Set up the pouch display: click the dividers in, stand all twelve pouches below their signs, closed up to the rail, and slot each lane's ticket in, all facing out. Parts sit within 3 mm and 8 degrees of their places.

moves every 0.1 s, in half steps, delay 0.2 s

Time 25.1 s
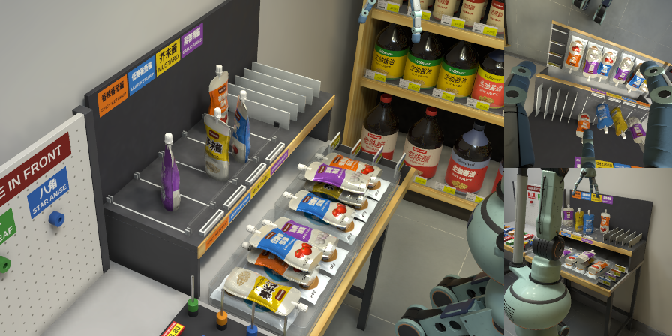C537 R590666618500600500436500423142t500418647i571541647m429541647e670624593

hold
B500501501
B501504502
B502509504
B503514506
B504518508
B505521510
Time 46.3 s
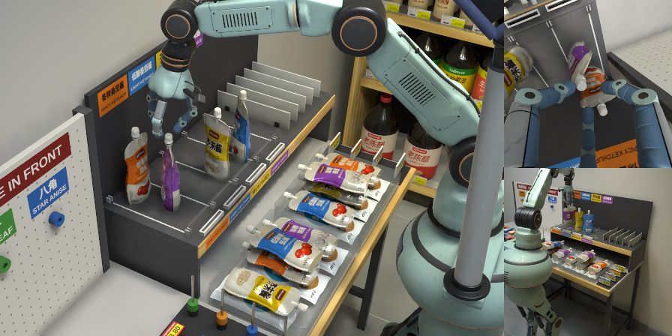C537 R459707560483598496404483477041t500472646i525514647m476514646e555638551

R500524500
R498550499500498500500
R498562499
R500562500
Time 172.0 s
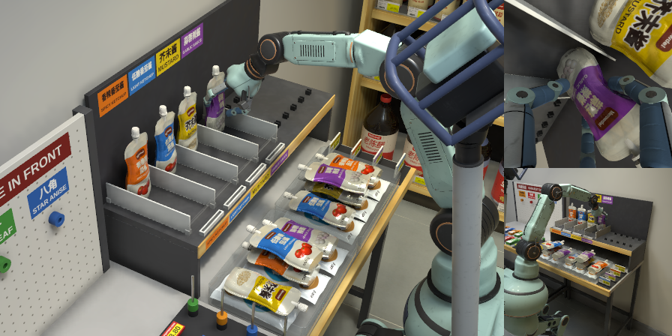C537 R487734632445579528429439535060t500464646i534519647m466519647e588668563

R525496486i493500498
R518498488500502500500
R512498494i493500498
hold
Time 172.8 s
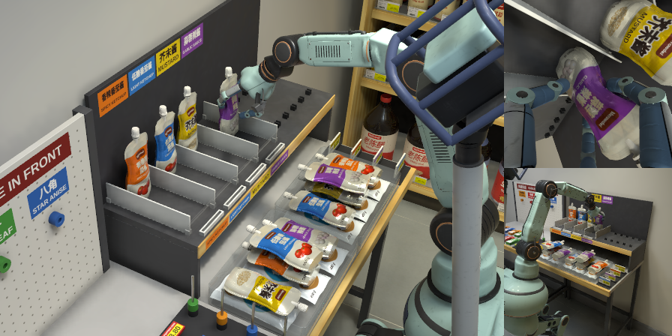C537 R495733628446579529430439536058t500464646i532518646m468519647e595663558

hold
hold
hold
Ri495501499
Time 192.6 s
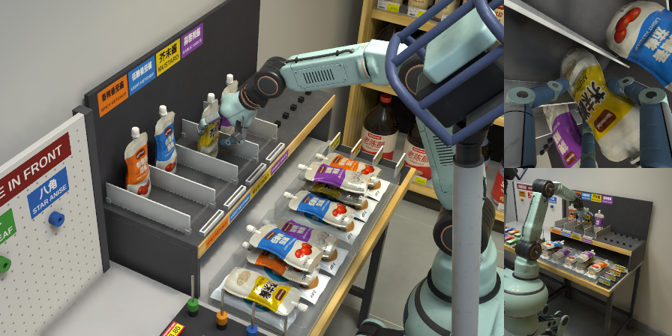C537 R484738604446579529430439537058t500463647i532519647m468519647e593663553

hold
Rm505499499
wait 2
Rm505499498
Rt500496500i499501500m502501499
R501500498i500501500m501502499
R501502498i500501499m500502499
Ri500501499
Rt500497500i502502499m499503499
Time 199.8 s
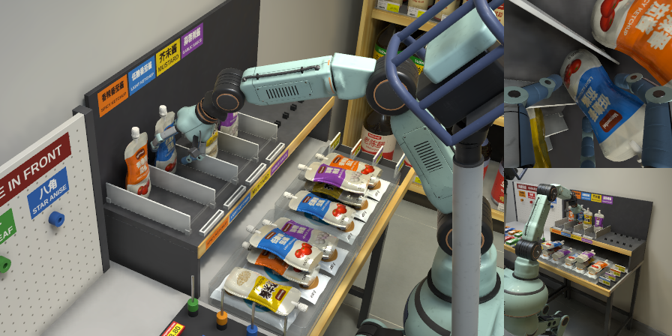C537 R459738587444579526429439534080t500453647i542523647m458523647e577671552

R499498502t500505500i495498500m505498500
R499496502t500505500i495498500m505498500
Rt500504500i494498500m505498500
Rm505498500
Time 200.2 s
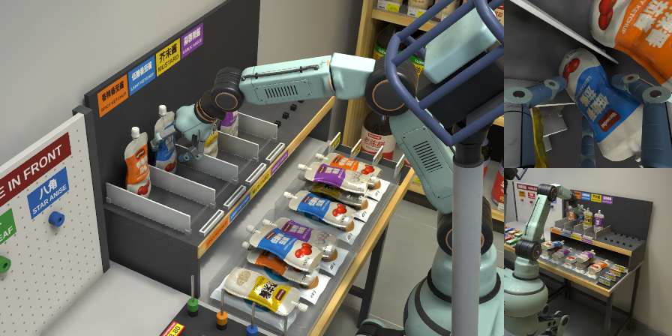C537 R459738587444579526429439534070t500460647i539521647m461521647e576672553

R500498500i494498499m506498499
Rt500502499i496499499m503500499
Rt500506499i491497498m508497498
Rt500502499i496500499m504500499
Rt500505499i491497498m509497498
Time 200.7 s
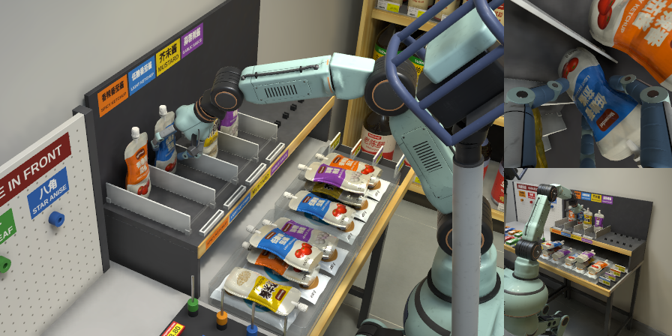C537 R458738587444579526429439534063t500464646i536519647m463520647e576672553

Rt500497501i497501500m504500500
R500494500m505500500
R501490498t500496501i497501500
R505486496m506500500
R510484493500502500500i495501500m506500500
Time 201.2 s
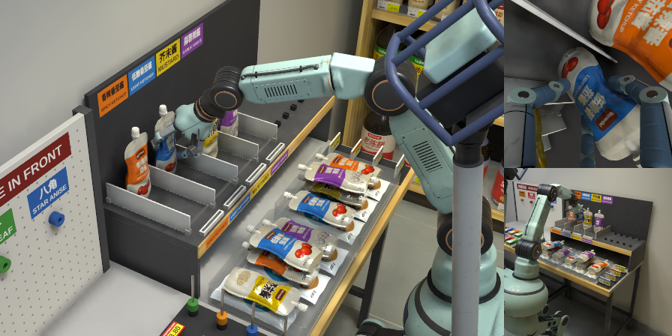C537 R458737587444579526429439534061t500464647i535518647m465518647e576672553

R518482488i494501500m507500500
R526482484502502501500i494501499
R534486480502504501500i493501499m507501499
R535490479500504500500i493500498
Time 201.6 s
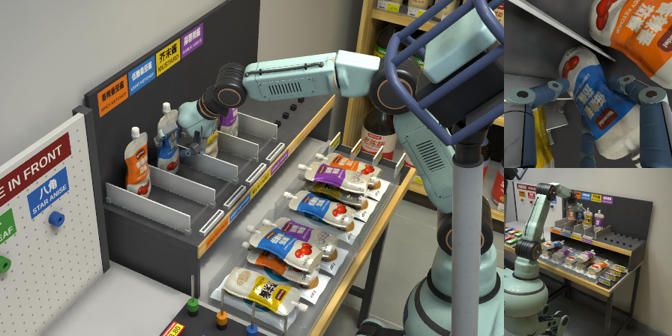C537 R461734586445579526429439535060t500463647i535519648m466518648e578670552

R530494482i493500498m507501498
R525496486500502500500
R518498488500502500500
R513498492i494501499m506501498
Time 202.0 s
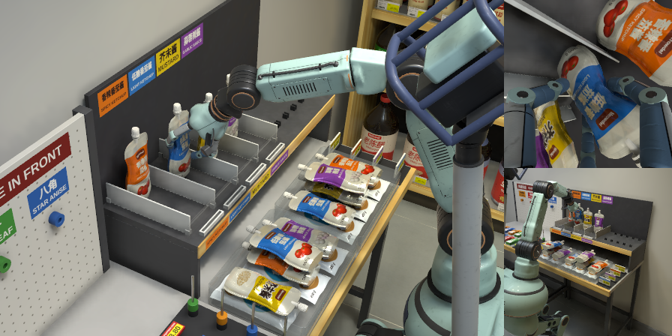C537 R468733582445579528430438536058t500463647i533518647m468518647e585666550

hold
hold
hold
Ri494500499
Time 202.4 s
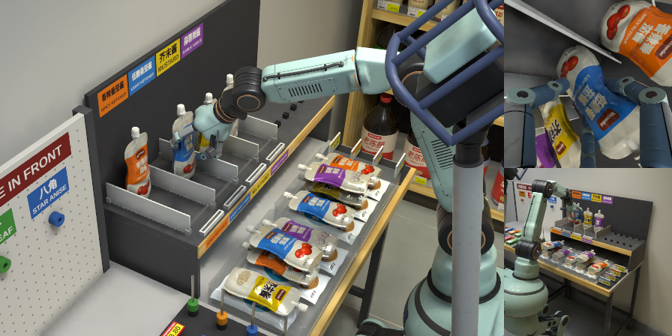C537 R470733581445579528430438536058t500463647i532519646m468518646e588664549

Rm505501499
hold
hold
hold
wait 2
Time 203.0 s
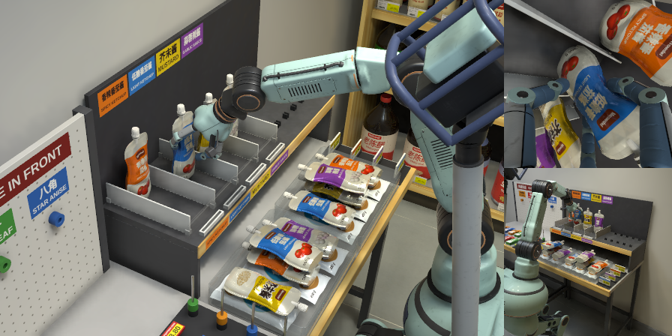C537 R470733581445579528430438536058t500463647i532518646m468518646e588665549

Rm505502499
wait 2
R502502501i494501499m505501500
R503506502
R503510502
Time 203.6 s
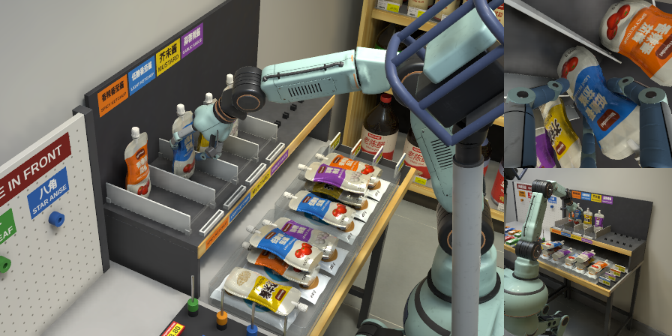C537 R470733581445579528430438536058t500463647i532518646m468519646e588665549

R503514502m506500499
R502516501m506499499
R503516500
R501512498
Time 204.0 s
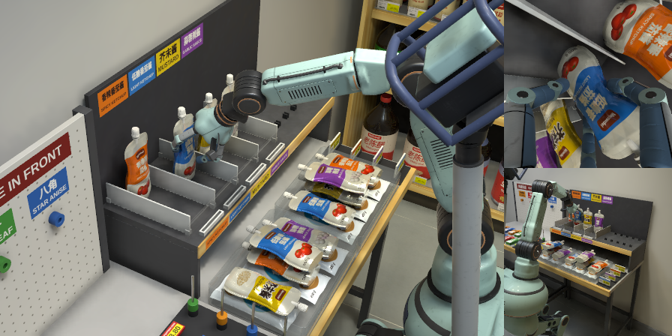C537 R471736581445579528430438536058t500463647i532519646m467520647e588665549

R500508500
R500504500
Ri495500499m506499498
hold
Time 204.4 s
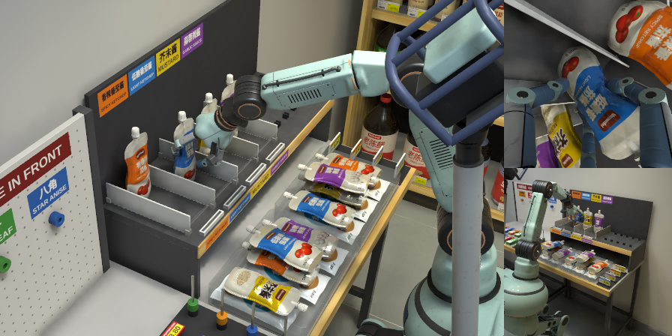C537 R471738581445579528430438536058t500463647i531519646m468519647e587665549

hold
Ri495499500m505499499
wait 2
Ri495499499
hold
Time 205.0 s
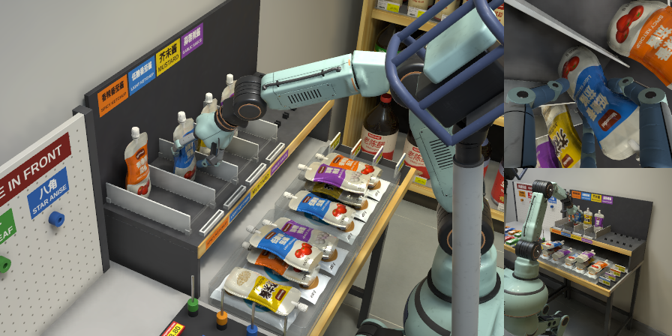C537 R471738581445579528430438536058t500463647i532519647m469519646e587665549

hold
Rm504499500
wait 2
Ri495499498
Rt500498500i497500498m503499499
Rt500496500i500502499m500501499
Rt500496500i500502499
R501502498i500502499m500502499
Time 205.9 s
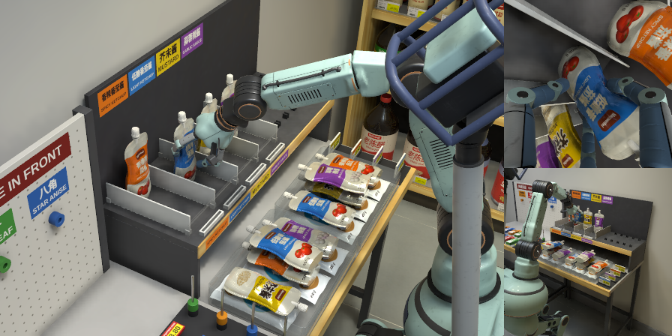C537 R471738581445579528430438536058t500463647i532518646m468519647e587665549

Rt500498500i500502500m500502499
Rt500497500i502503500m498503500
R501500498
Rt500495500i504504500m496504500
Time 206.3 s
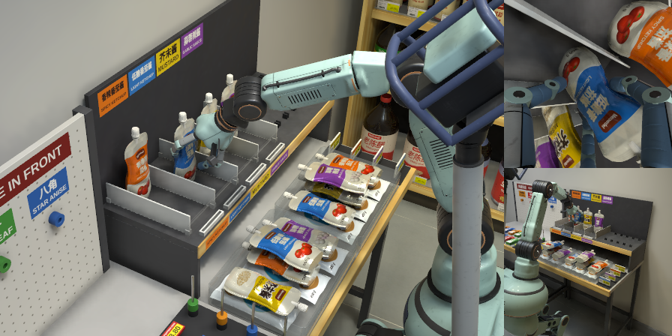C537 R471739581445579528430438536066t500459647i536521646m465521646e587665549

R501502498t500497500i502503500m497502500
R502502497t500495500i506504500m494504500
R502502497t500498500i503501500m497501500
Rt500494500i505501500m495502500
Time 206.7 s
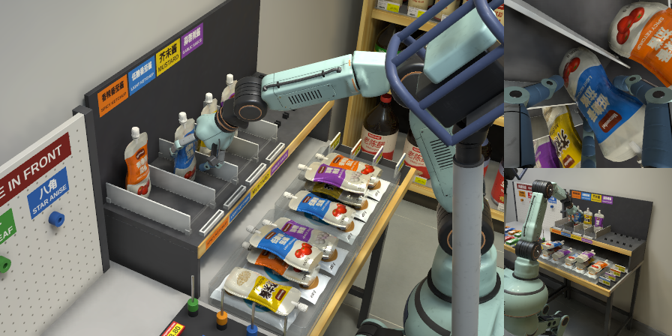C537 R471739581445579528430438536076t500454647i539524646m461524646e587665549

R501502498t500497500i502500500m498500500
R502502497t500494500i505502500m495502500
Rt500498500i502501500m498501500
R501500498t500494500i505503500m495503500
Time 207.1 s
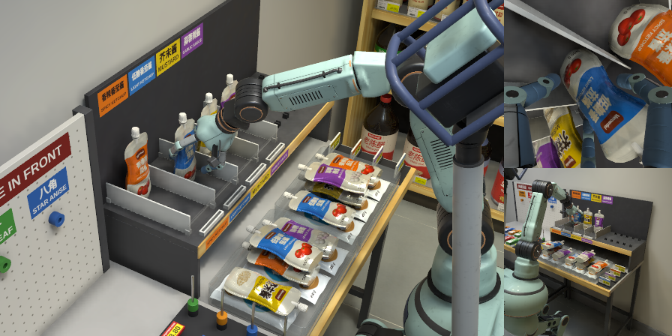C537 R472739580445579528430438536085t500449647i544526646m456526646e587665549

R501502498t500498500i502501500m498501500
R502502497t500495500i504502500m496502500
R502502497
R507502493
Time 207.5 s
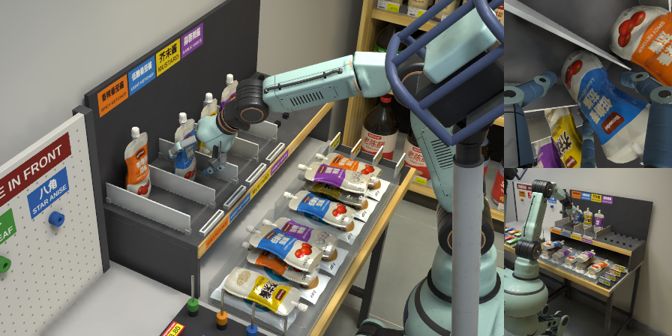C537 R472739580445579528430438536095t500444647i548528646m452528646e588665549

R517502490
R527496487
R533490482
R533486482
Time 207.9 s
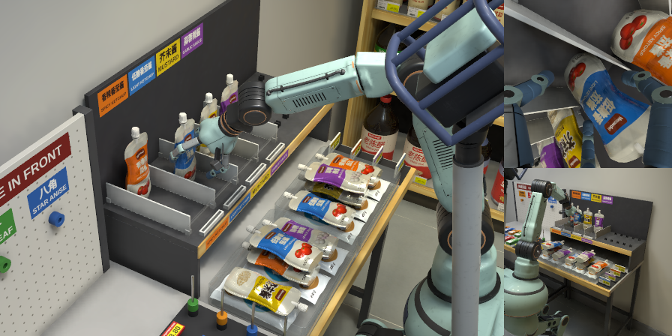C537 R474740578445579529430438536100t500442647i550529646m450529646e589664548

R528486485
R519492491
R508496496
hold
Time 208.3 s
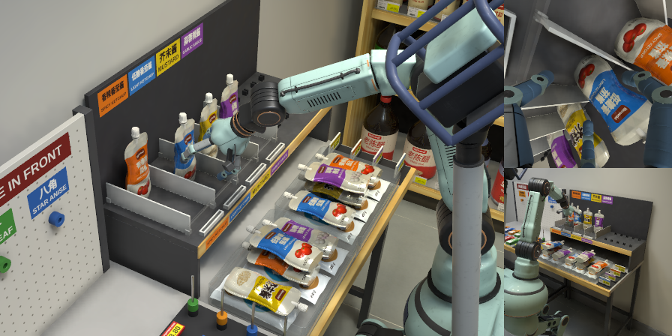C537 R481737575445578529430438536100t500442647i550529646m450529646e596661547

hold
hold
R508484489t500504500i497498501m502499501
R512470469t500508499i492496500m507496500
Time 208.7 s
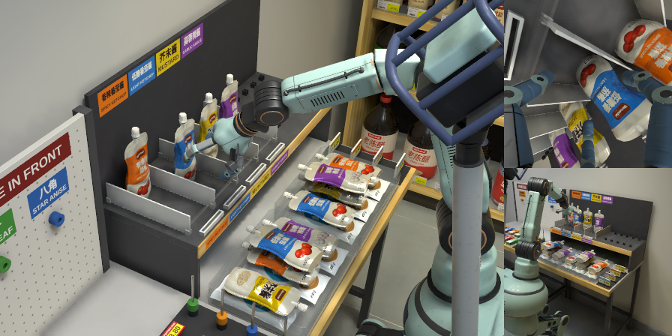C537 R482737574445579528430438536100t500442647i550529646m450529646e597660547

R490472431t500504500i496498500m504498500
R460486402t500506500i492495500m508495500
R429496397t500498500i503501500m498501500
R412502417
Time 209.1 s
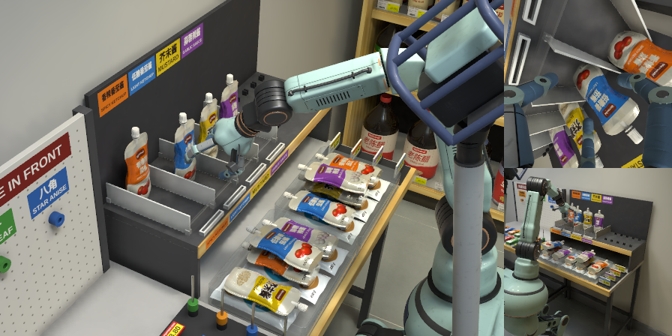C537 R481732564445579529430438536089t500447646i545526646m455526647e599660546

R404506465
R409506511
R430506529i501501500
R455504524
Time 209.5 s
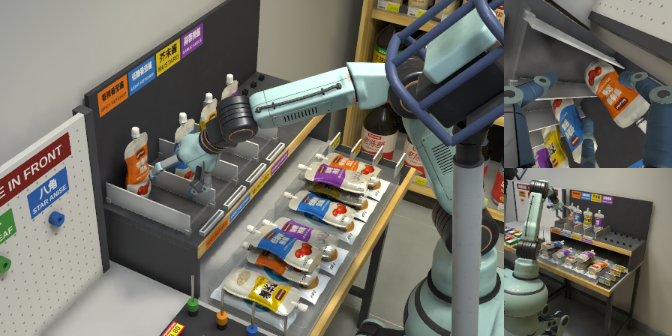C537 R462732551446579529430439536092t500446646i547527646m453527647e583666542

R478500514
hold
hold
hold
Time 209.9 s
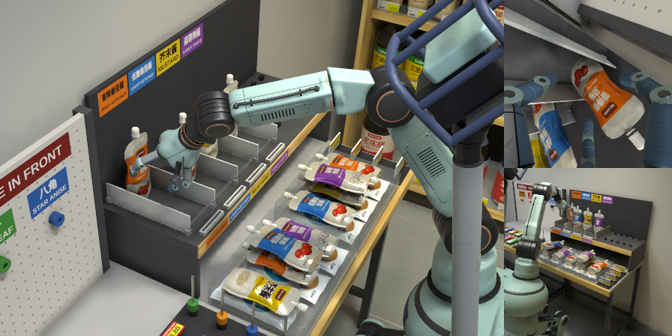C537 R454733555446579528430439536093t500446646i548527647m453527647e573672542

hold
hold
R492508511500502500500
R482516522
R474522526500502500500
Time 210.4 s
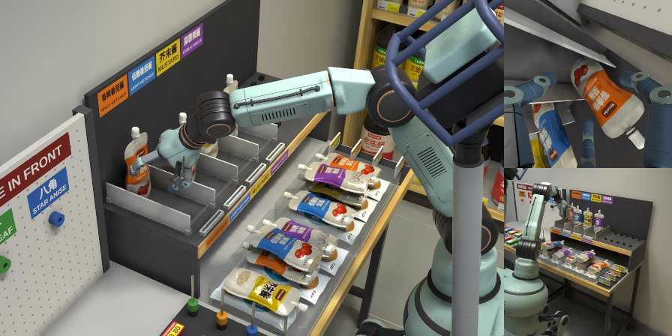C537 R454733555445579529430438536093t500446646i548527647m453527647e574672542

R474522526500502500500
R478520524500502500500
R482516522t500501500i499500500
R489508512t500504500i494497500m505497500
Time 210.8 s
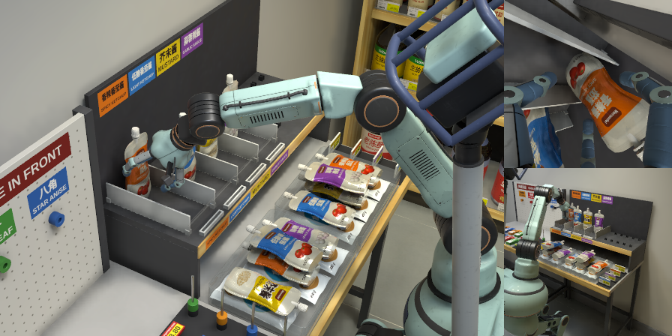C537 R449737561446579529431439538093t500446646i548527647m453527647e569676543

R495500504t500505500i496498500m504498500
R497498500i496498500m504498500
R497498500t500504500i496497500m504497500
R497498500t500504500m504498500
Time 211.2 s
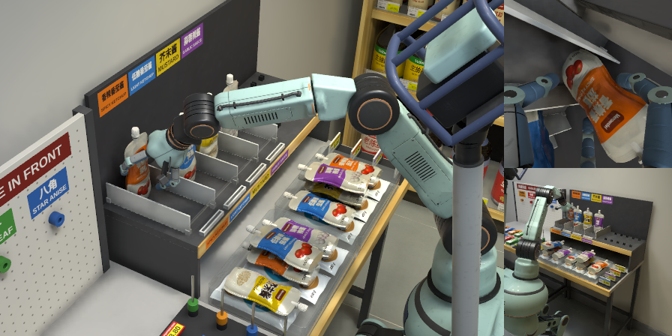C537 R446739563446579530431438538086t500449646i544526647m456525647e566678544

R499498502i496498500m504498500
R499498502t500507500i491495499m509495499
R497498500t500505500i495498500m505498500
R497498500t500505500i495498500m505498500
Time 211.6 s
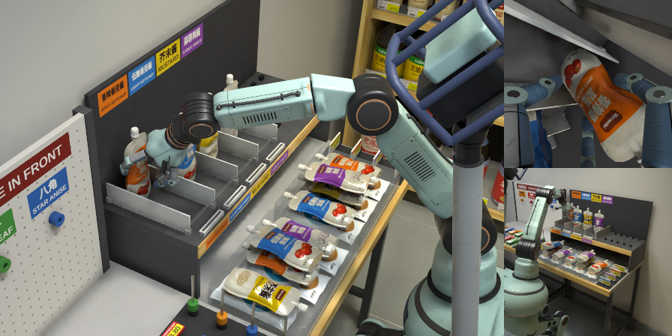C537 R446738563446579530431438538078t500454646i541523647m458523647e565679544

R498496503t500505500i495498500m505498500
R498496503
Rt500503500m505498500
Ri495499500m505499500
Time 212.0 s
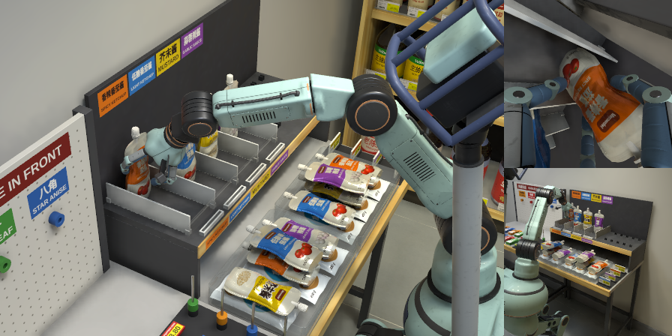C537 R445738563446579529431438538067t500461646i537520647m462520647e565679544

R500498500t500503500i494498499m506498499
Rt500501500i496499500m505499500
Rt500503500i494498499m507498499
Rt500500501i498501500m502501500
Rt500504499i493498498m508498498
Rt500498500i496500500m504500499
R500494500i495500500m505500499
R501490498
